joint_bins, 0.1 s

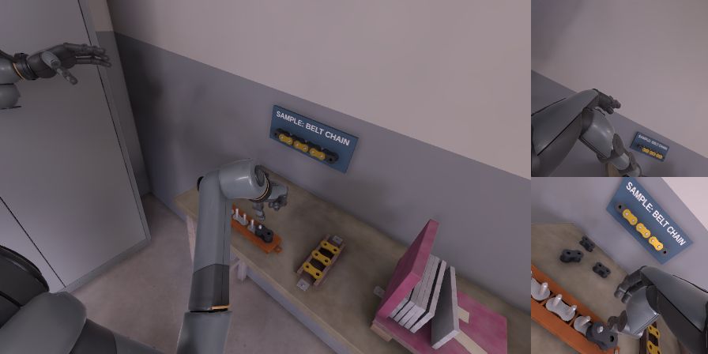R joints 1 34 4 121 10 -86 35, 526 -420 88, 7 -9 -99, 90 -43 10, 35, tips 16 21 123, 26 72 125, 6 73 124, -13 40 66. L joints 46 73 -47 97 8 27 139, 628 126 364, -3 -98 -19, -92 10 -39, 96, tips 17 13 122, 29 -106 123, 6 -107 125, -18 -107 121. Torso joints 647. Base. Camera 33 -461 568, 80 10 -60, 20 -97 10

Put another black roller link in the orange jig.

129 126 125 123 119 145 130 92 128 128 128 128 128 128 128 128 128 128 128 128 128 128 128 128 128 128 128 255 128 128 128 128 128 128 128 128 128 128 128 128 128 128 128 128
